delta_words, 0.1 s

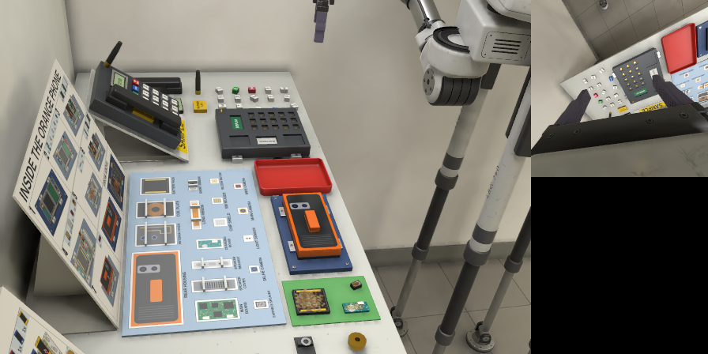R 159 505 1304, 0 100 0, -7 0 -100, 110. Base. Camera 777, 4 58 81, 100 -7 0

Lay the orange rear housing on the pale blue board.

R left 1 tipaway 0 B540532501
